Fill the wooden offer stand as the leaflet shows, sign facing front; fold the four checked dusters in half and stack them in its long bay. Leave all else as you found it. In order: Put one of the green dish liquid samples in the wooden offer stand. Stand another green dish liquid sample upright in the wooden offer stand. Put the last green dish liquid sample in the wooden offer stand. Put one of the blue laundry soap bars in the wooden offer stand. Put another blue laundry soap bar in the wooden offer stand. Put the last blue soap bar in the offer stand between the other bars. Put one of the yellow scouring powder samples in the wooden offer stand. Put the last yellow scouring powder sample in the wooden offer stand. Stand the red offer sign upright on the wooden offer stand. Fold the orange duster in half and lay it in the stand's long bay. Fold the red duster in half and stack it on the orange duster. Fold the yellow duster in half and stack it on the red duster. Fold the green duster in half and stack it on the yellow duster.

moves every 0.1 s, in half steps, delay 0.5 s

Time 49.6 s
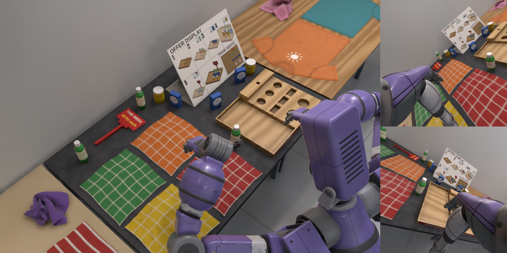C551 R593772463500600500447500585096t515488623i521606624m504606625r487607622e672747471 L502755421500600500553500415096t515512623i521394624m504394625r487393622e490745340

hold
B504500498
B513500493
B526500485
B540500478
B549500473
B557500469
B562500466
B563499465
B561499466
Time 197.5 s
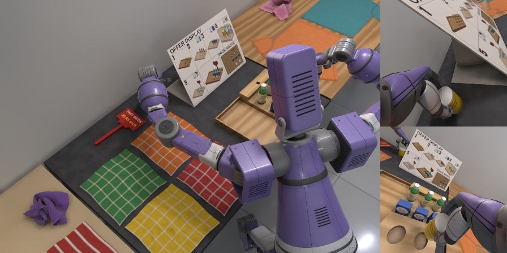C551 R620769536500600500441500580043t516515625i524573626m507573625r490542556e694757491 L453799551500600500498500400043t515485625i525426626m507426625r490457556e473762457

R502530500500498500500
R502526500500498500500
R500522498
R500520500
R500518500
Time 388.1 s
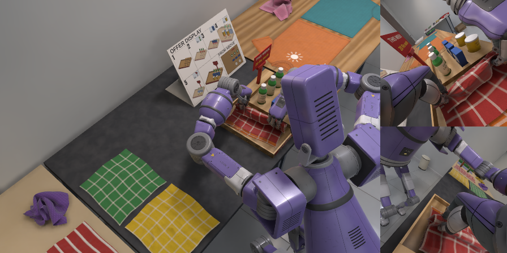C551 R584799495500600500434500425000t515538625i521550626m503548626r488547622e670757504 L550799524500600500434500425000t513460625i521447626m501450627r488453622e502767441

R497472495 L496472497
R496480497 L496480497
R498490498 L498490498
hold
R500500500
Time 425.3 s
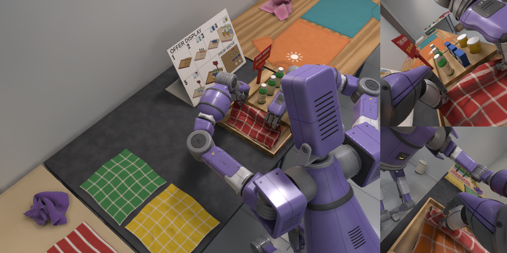C551 R582797494493599492435490425000t517549623i521565624m504555626r487556622e669764505 L547794524499600499434498425000t516457622i520443625m504445624r488448622e502764442

R505502505487500512500 L504502503497500504500
R505502505487500512500 L502500502498500502500
R505502505487500512500 L501500504498500502500
R505502503488500510500 L503502505497500504500
R505502503490500508500 L504502503497500504500
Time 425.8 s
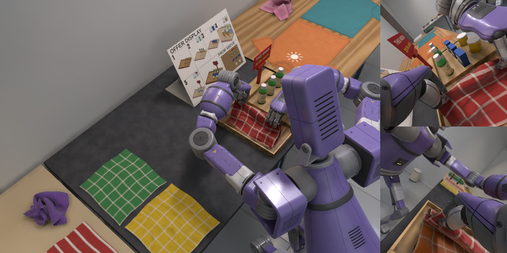C551 R582797495483596480436474427000t517549623i521565624m504555626r487556622e672768503 L548795524496600496434495425000t516457622i520443625m504445624r488448622e504763444

R504502503493500507500 L502502502498500502500
R502500502493500505500
R500500500
hold
hold
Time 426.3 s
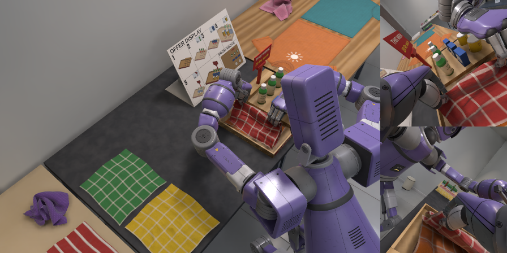C551 R583797496473591470440460431000t517550623i521565624m504555626r487556622e675772501 L549795525494600494435492425000t516457622i520443625m504445624r488448622e507762446

hold
R500498498 L498498500
R498496498 L496494497
R497492495 L495490495
R495488493 L495488495
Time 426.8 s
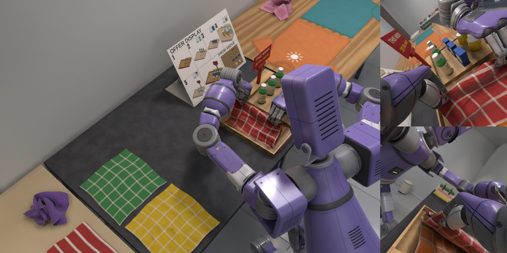C551 R584797496469588464442453434000t517550623i521565624m504555626r487556622e675773501 L549796526493599492435490425000t516457622i520443625m504445624r488448622e508761446

R495486493 L493486493
R495486493 L493484493
R493488493e500490502 L491484492
R493488493 L492484490
R494486491 L492484488
R492484488 L490484488
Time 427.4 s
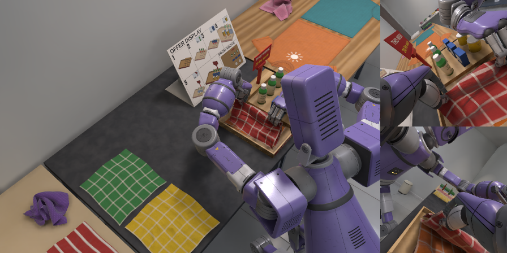C551 R583796496469588465442453434000t517550623i521565624m504555626r487556622e675773501 L548794525493599493435490425000t516457622i520443625m504445624r488448622e507761446

R492484488 L488484487
R490486488 L488484487
R490486490 L488484487
R492486490 L487484485
R492486488 L489484485
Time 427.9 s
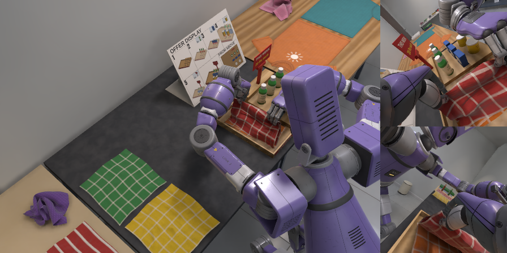C551 R581792493469588464442453434000t517550623i521565624m504555626r487556622e674771502 L546790522493599493435490425000t516457622i520443625m504445624r488448622e505759444

R492488488 L490486488
R493492493 L491490492
R497494495 L495494495
R498496498
L498498500
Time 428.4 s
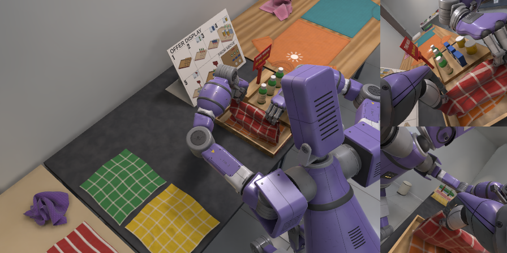C551 R579788490469588465442453434000t517550623i521565624m504555626r487556622e673770502 L543785518493599493435490425000t516457622i520443625m504445624r488448622e502757441

hold
hold
hold
hold
hold
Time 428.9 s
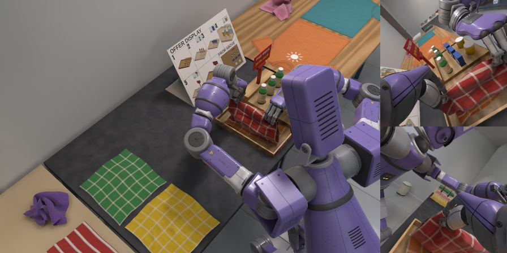C551 R577786489469588465442453434000t517550623i521565624m504555626r487556622e672769503 L542783516493599493435490425000t516457622i520443625m504445624r488448622e500757439

hold
hold
hold
hold
hold
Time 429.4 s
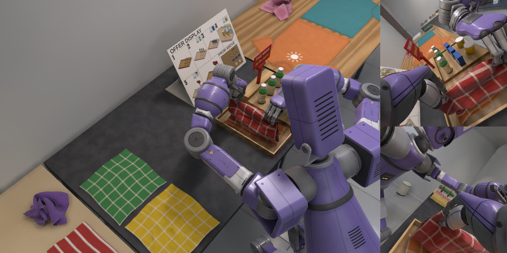C551 R577786489469588465442453434000t517550623i521565624m504555626r487556622e672769503 L541783516493599493435490425000t516457622i520443625m504445624r488448622e500757439

hold
R500502498
R498502498 L496502497
R497502495 L495502495
R495504495 L491502492
R495506495 L493504493
R495506495 L495506495
R498508498 L498508500
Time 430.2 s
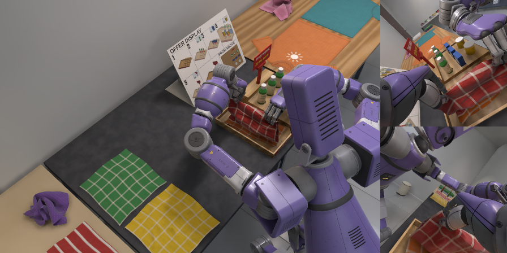C551 R577786488469588465442453434000t517550623i521565624m504555626r487556622e672769503 L541783516493599492435490425000t516457622i520443625m504445624r488448622e500757439

R502512502 L502512502
R505514505 L503514507
R507512506 L506512509
R509510508 L508512512e507496507
R510510510 L510512512
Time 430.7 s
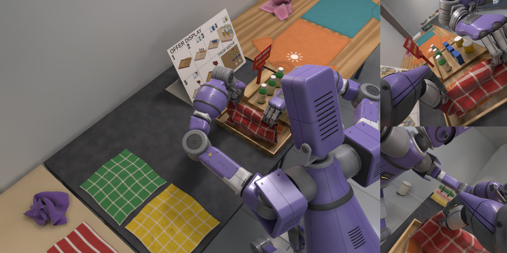C551 R576787487469588464442453434000t517550623i521565624m504555626r487556622e671770503 L540784514493599493435490425000t516457622i520443625m504445624r488448622e498758438

R512512513e507496497 L511510515
R512512513 L513512515
R510510512 L513512515
R512510513 L513512515
R512510511 L511512515
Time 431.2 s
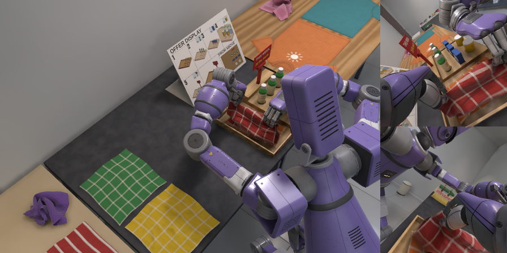C551 R577790489469588465442453434000t517550623i521565624m504555626r487556622e672771503 L541788517493599492435490425000t516457622i520443625m504445624r488448622e499758439

R510512510 L511514515
R510514510 L509514514
R510514510 L509514514
R510512510 L510514512
R510512510 L510514512
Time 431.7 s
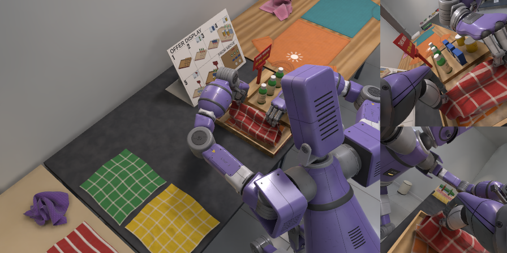C551 R580793492469588464442453434000t517550623i521565624m504555626r487556622e674771502 L545790520493599492435490425000t516457622i520443625m504445624r488448622e503759442

R508512510 L510514512
R508512510 L508512512
R507510507 L506508509
R504506503 L505506505
R502502500
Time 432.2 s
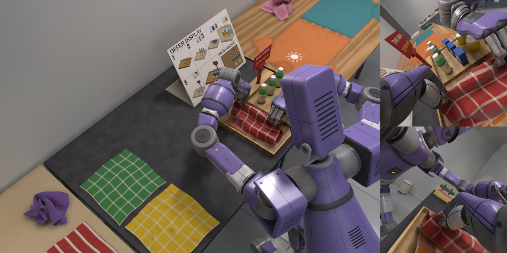C551 R583797495469588464442453434000t517550623i521565624m504555626r487556622e675773501 L548795524493599492435490425000t516457622i520443625m504445624r488448622e506761445

hold
hold
hold
R498496498 L498496500
R497492495 L495492497
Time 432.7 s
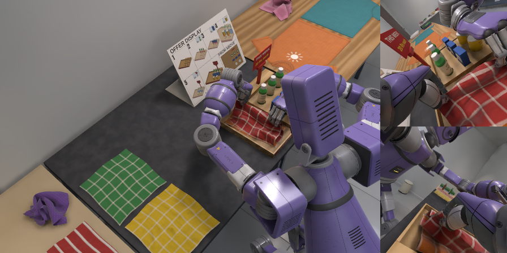C551 R584799497469588464442453434000t517550623i521565624m504555626r487556622e675774500 L550797526493599492435490425000t516457622i520443625m504445624r488448622e508762447

R493486493 L491484492
R492480488 L490480488
R490476488 L490476488
R488476487 L488476487
R489478485 L487476485
R487478483e497488504 L485476483
R487478483e497486504 L484478480
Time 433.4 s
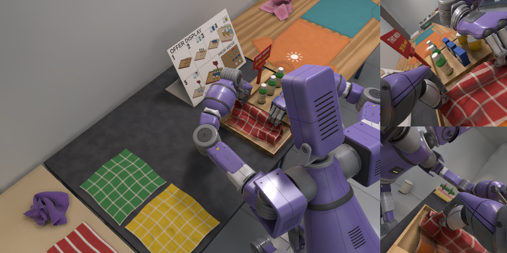C551 R584798497469588465442453434000t517550623i521565624m504555626r487556622e675773501 L549795525493599492435490425000t516457622i520443625m504445624r488448622e507762446

R487478483 L484478480
R485480483 L484478480
R485482483 L482480480
R484484480 L482482480
R484488478 L482486480e485488485
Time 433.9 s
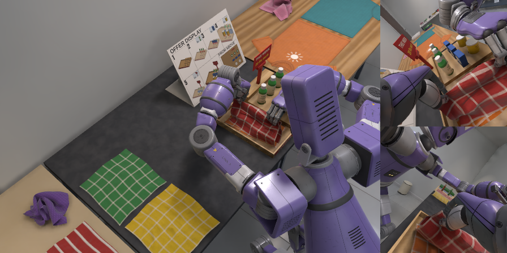C551 R581792493469588465442453434000t517550623i521565624m504555626r487556622e674771502 L546790522493600493435490425000t516457622i520443625m504445624r488448622e504759443

R484490478 L482490478
R484494480 L482494478
R485498485 L485498483
R488502489 L488502487
R495508495 L495508497
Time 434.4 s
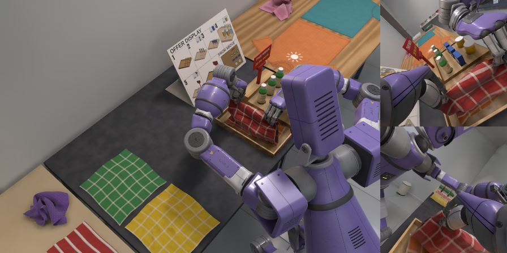C551 R576786488469588465442453434000t517550623i521565624m504555626r487556622e671769503 L541784516493599493435490425000t516457622i520443625m504445624r488448622e500757439

R502516502 L503514505
R507518507 L508516510
R510518510 L510516512
R512514513 L509514514
R513512515 L511514515
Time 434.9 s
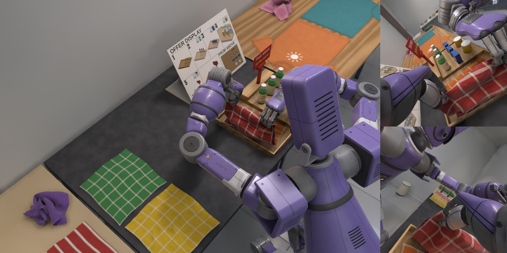C551 R572785483470588465442453434000t517550622i521565624m504555626r487556622e668769504 L537782511493600493435490425000t516457622i520443625m504445624r488448622e496757434

R513510515e511496496 L515512517
R515510515 L515512517
R515510515 L513512517
R513512515 L513512517
R511512515 L513512517
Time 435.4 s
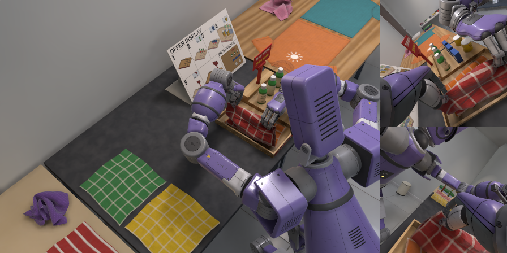C551 R574789485469588464442453434000t517550622i521565624m504555626r487556622e670771503 L539786513493599492435490425000t516457622i520443625m504445624r488448622e497758436

R513512515 L513514517
R513512515 L513514517
R511510515 L513514515
R512510513 L513514515
R512512513 L511512515
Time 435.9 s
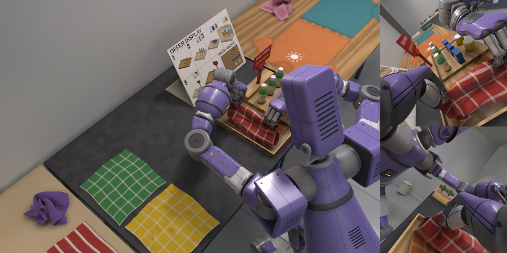C551 R578792490469588464442453434000t517550622i521565624m504555626r487556622e672771502 L543790518493599492435490425000t516457622i520443625m504445624r488448622e501760440

R513512515 L511512515
R512510513 L511510515
R508506510 L508508512
R505504505 L505506507
R502502502
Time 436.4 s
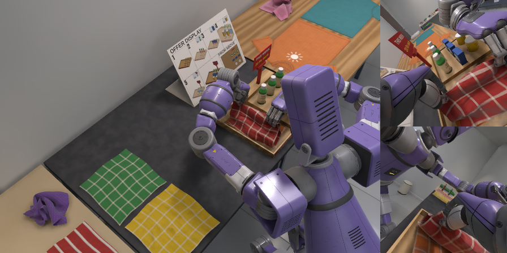C551 R581795493469588464442453434000t517550622i521565624m504555626r487556622e674772501 L546793522493599492435490425000t516457622i520443625m504445624r488448622e504761444

hold
hold
hold
R502500500
R502500502500500502500
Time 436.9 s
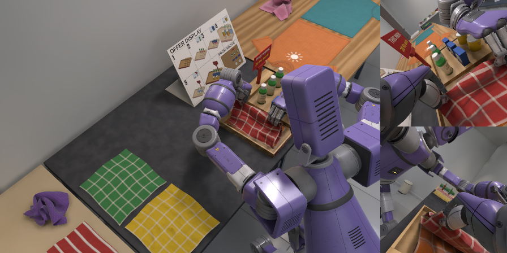C551 R583797497469588464442453434000t517550622i521565624m504555626r487556622e675773501 L549796525493599492435490425000t516457622i520443625m504445624r488448622e507762446

R503500505497500504500 L500500502
R505498505495500503500 L502500502
R505498505
R505500505497500504500
R503500505 L500502500
R503500505498500502500
hold
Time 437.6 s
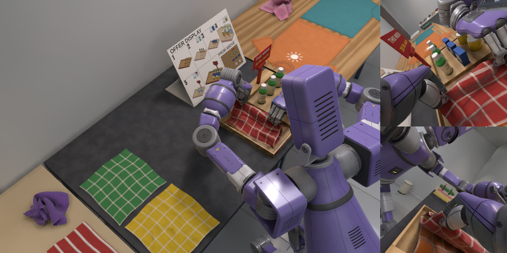C551 R584797497468588464442452434000t517550622i521565624m504555626r487556622e675774501 L549796525493599492435490425000t516457622i520443625m504445624r488448622e508762446

L500500502
hold
hold
Rt500515492
Rt500506496i500496499m500497497r500504500 Lt501491496i500508497m501501499r500497500
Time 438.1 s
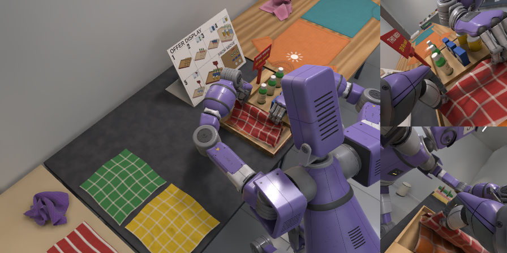C551 R585797498466586461444449435000t517550622i521565624m504555626r487556622e675774500 L549796526493599492435490425000t516457622i520443625m504445624r488448622e508763446

Rt498488501i500501501m500508499r500510500 Lt500505500i501498499m500494500r500491500
Rt498475502i500505501m500514499r501510500 Lt499515502i501491500m500489501r500489500
Rt498473503i500506502m501515501r500511500 Lt499517502i501490500m500490501r500491499
Ri500504501 Lt499512502i500492501r500492500
Rt500493500 Lr500495500
Rt500499500m500501500
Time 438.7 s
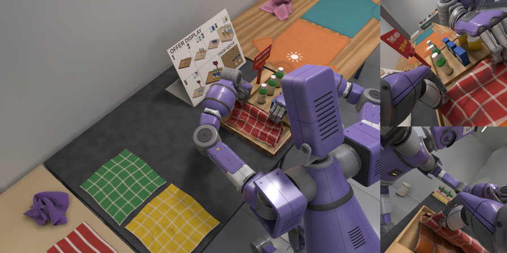C551 R585797499466586461444449435000t517549622i521565624m504555625r487558621e675774500 L549796526493599492435490425000t516457622i520443625m504444624r488447622e508763447

hold
Li500501500
hold
hold
hold
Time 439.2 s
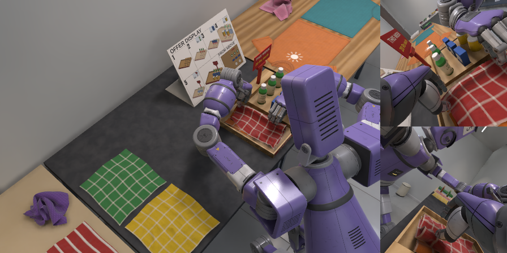C551 R585797499466586461444449435033t515523624i521570626m504571626r487571621e675774500 L549796526493599492435490425025t515473624i521433625m504433625r487433622e508763447

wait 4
R500498500 L500498500
R502494502 L500494500e500490500
R505488505 L502488500e502484502
R507484507 L502484500
R507482507 L502482502
R508478510 L502478502
R509478508 L502478500
R505478505502500498500e502482502 L500478500
R502474502505502495500 L498478498503498496500
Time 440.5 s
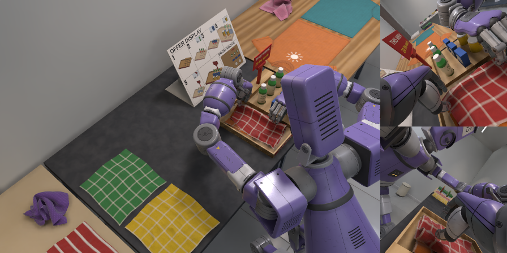C551 R586795499466586461444449435032t515523625i521570626m504571625r487571621e676774500 L549794526493599492435490425025t515473624i521434625m504433625r487433622e508761447

R498472498510502492500 L497478493505498495500
R495472493513502488500 L494476491505498495500
R492472490513502486500 L494476491505498495500
R491474492513502488500 L496478491507496495500
R491476492512502490500 L496480491507498495500
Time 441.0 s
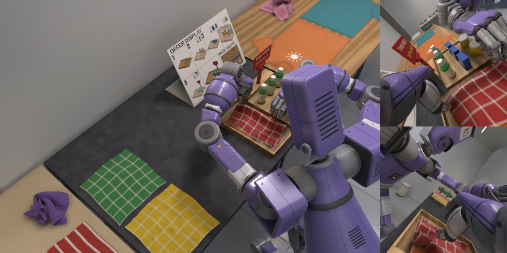C551 R587789501467587462443450435032t515523625i521570626m504571625r487571621e676771501 L550789526494600493435490425025t515473624i521434625m504433625r487433622e509758447

R495482493510502492500 L495486493503498496500
R497488495505502495500 L497492495503498496500
R498494500502500498500 L500496498
R500498500 L500498500500500500500
hold
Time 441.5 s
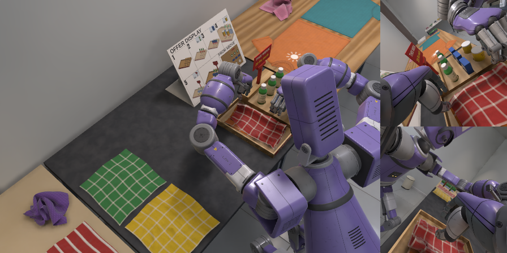C551 R586783500475593472437463431032t515523625i521570626m504571625r487571621e674765502 L549783524498600498436497423025t515473624i521434625m504433625r487433622e505757444

hold
R500504500502500498500t500498500i500502500m500502500r500502500
R500508500503500495500t500495500i500506500m500505500r500505500
R502512498507500493500
R502516498510498492500t500496500
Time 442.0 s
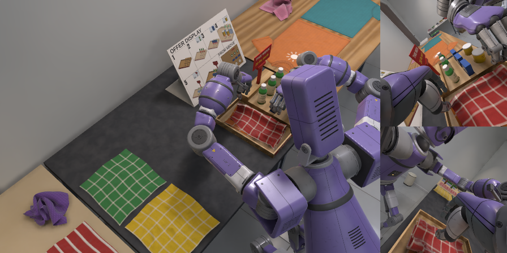C551 R585780499479595478435469430032t515523625i521570626m504571625r487571621e673763503 L548781523500600500437500422025t515473624i521434625m504433625r487433622e503757442

R502520498512498490500
R502524498513498488500
R502522498513498488500
R503522496513498488500
R503522496513498488500e493490503
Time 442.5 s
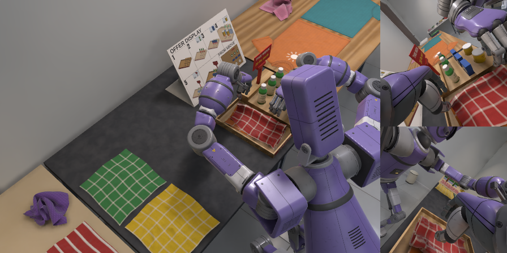C551 R586782499482597481434474429041t515519625i521575626m504575626r487576622e673763503 L548781523500600500437500422025t515473624i521434625m504433625r487433622e503757442

R502524498515498487500e493488503
R502524498515498487500
R504522499513498488500
R504522499512498490500
R502522498512498492500
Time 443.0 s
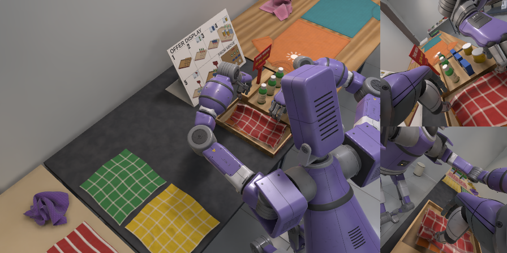C551 R587788499493599493434490426043t515518625i521576626m504576626r487576622e672762503 L548781523500600500437500422025t515473624i521434625m504433625r487433622e503757442

R502522498507498493500
R500520498505498495500
R500520498505498497500
R502520498503498496500
R502518500503500496500
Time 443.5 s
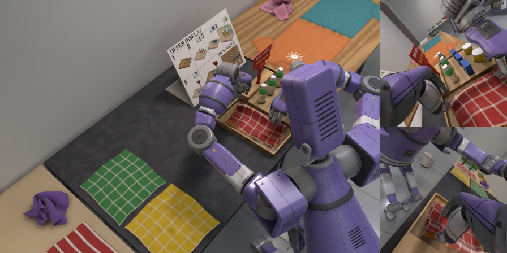C551 R588795499504600505435507424043t515518625i521576626m504576626r487576622e670760504 L548781523500600500437500422025t515473624i521434625m504433625r487433622e503757442

R500518500502500498500
R500520498502500498500
R502520498502498498500
R502518500502498498500
R502516500502500498500
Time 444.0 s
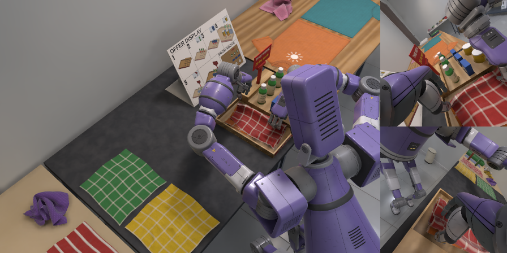C551 R589800499508599510437513424043t515518625i521576626m504576626r487576622e669761505 L548781523500600500437500422025t515473624i521434625m504433625r487433622e503757442

R500512498502500498500
R500508500
hold
hold
hold
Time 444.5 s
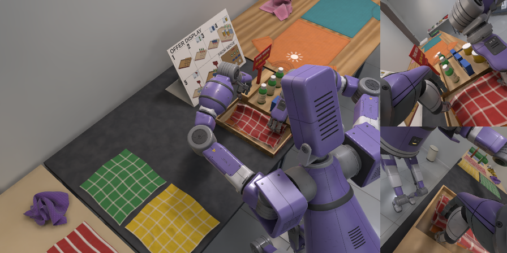C551 R589805499510599512438516423043t515518625i521576626m504576626r487576622e669763505 L548781523500600500437500422025t515473624i521434625m504433625r487433622e503757442

Rt500506500i500494500m500495500r500495500
R502500502
R504500503t500506500i500494500m500495500r500495500
R504500503t500505500i500494500m500494500r500495500
R502500502t500504500i500494500m500495500r500495500
R502500502t500504500i500494500m500494500r500495500
R504500503t500505500i500494500m500494500r500495500
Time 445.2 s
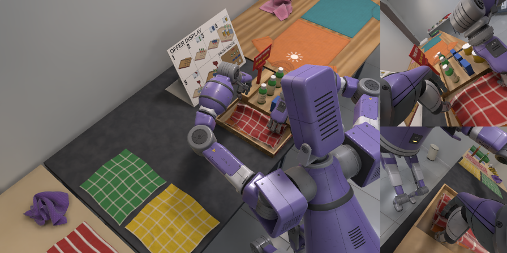C551 R590807499510599513438517424041t515519625i521575626m504575626r487575622e669764505 L548781523500600500437500422025t515473624i521434625m504433625r487433622e503757442

R503500505t500505500i500494500m500494500r500495500
Rt500505500i500494500m500494500r500495500
R502500502t500505500i500493500m500494500r500495500
R504498503t500505500i500493500m500494500r500495500
R504498503t500505500i500493500m500494500r500495500
